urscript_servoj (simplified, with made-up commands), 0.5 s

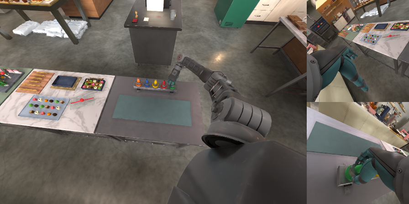R joints 1 58 7 53 92 -95 -119, 333 -639 88, 0 0 -100, 15 99 0, 45, tips 15 17 124, 24 77 125, 6 76 125, -10 41 66. L joints 50 50 -26 114 51 -98 35, 553 292 437, 0 0 -100, -100 0 0, 96, tips 15 12 123, 21 -106 124, 4 -106 125, -12 -107 122. Torso joints 497. Base. Head -60 62. Camera 193 -56 819, 24 -41 -88, -86 -50 0
right: servoj([0.0102, 1.0160, 0.1205, 0.9222, 1.6087, -1.6540, -2.0832])
right: rq_move(136)
right: set_thumb([0.015, 0.017, 0.124])
right: set_index([0.024, 0.077, 0.125])
right: set_middle([0.006, 0.076, 0.125])
right: set_ring([-0.010, 0.041, 0.066])
left: servoj([0.8701, 0.8705, -0.4489, 1.9858, 0.8884, -1.7115, 0.6071])
left: rq_move(0)
left: set_thumb([0.015, 0.012, 0.123])
left: set_index([0.021, -0.106, 0.124])
left: set_middle([0.004, -0.106, 0.125])
left: set_ring([-0.012, -0.107, 0.122])
set_torso([0.497])
set_base([0.000, 0.000, 0.0000])
set_head([-1.0424, 1.0798])

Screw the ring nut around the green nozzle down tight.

right: servoj([-0.1665, 0.9879, 0.2844, 1.0401, 1.6558, -1.5163, -1.8490])
right: rq_move(192)
right: set_thumb([0.016, 0.038, 0.120])
right: set_index([0.023, 0.065, 0.123])
right: set_middle([0.006, 0.066, 0.122])
right: set_ring([-0.010, 0.041, 0.063])
left: servoj([0.8680, 0.8727, -0.4476, 1.9882, 0.8897, -1.7119, 0.6076])
set_base([0.000, 0.000, 0.0004])
set_head([-1.0411, 1.0795])
